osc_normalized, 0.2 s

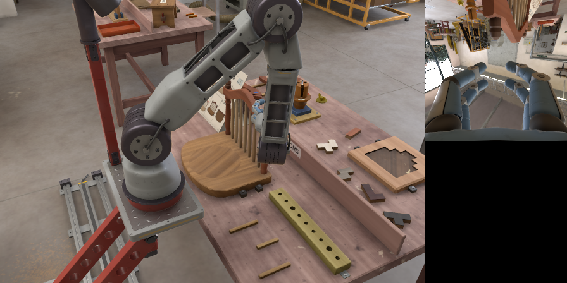R 621 110 372, 51 86 -3, -86 51 0, 33, tips 18 -24 146, 18 25 147, -18 24 147, -18 -24 146. Base. Camera -4 -823 1012, 34 75 -57, 91 -42 -2

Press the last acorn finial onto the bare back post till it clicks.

done
